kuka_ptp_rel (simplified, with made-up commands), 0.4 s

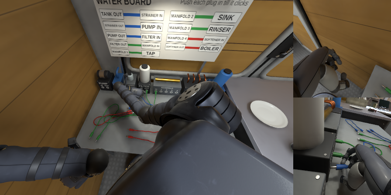R joints 29 0 11 59 -52 -113 147, 467 -422 38, 4 -48 -88, -92 -37 16, 0, tips 9 35 106, 20 56 108, 6 45 63, -10 43 56, -22 42 51. L joints 93 3 -133 131 70 -102 -125, 339 141 162, 50 0 -87, 0 -100 1, 14, tips 18 -26 106, 17 -67 107, 6 -44 75, -10 -40 66, -21 -39 60. Torso joints 800. Base. Head -49 54. Camera 97 -54 702, 38 -44 -81, -76 -65 0

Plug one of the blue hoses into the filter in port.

R: PTP_REL {A1 2.99, A2 0.31, A3 2.23, A4 -3.89, A5 1.47, A6 -1.89, A7 -0.66}
R: GRIP(0.0)
L: PTP_REL {A1 0.01, A2 0.05, A3 -0.03, A4 0.00, A5 -0.05, A6 0.04, A7 -0.04}
